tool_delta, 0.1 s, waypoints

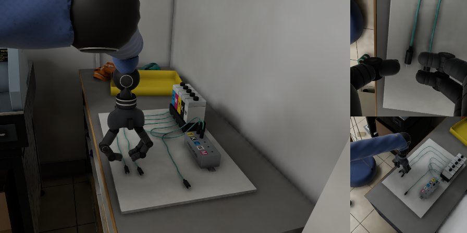R -114 562 832, 1 100 -6, 91 2 41, 24, tips 0 -24 158, 15 22 160, -15 22 160. Base. Camera 620, 3 44 90, 100 -7 0

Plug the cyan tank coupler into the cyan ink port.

R508500527500501501501t500500501i500501501m500501500 B500500499
